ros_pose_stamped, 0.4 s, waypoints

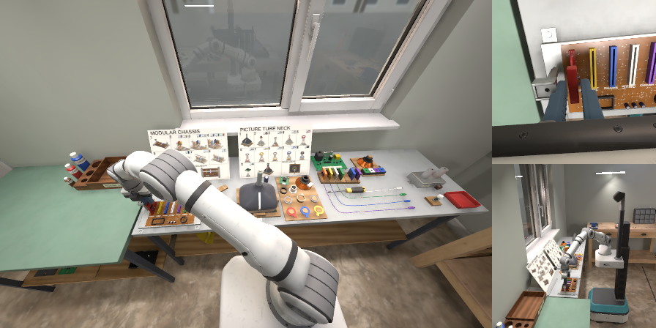R 437 587 88, 2 0 -100, 1 -100 0, 17. Base. Camera 4 146 771, 69 -4 -72, -5 -100 0
pose: {position: {x: 0.4374, y: 0.5867, z: 0.0880}, orientation: {x: -1.000, y: -0.005, z: -0.011, w: 0.001}}
gripper: {position: 0.0169}
base: {forward: 0.0000, left: 0.0000, turn_left: 0.000}

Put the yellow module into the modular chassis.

pose: {position: {x: 0.4380, y: 0.5787, z: 0.1263}, orientation: {x: -1.000, y: 0.008, z: -0.015, w: 0.007}}
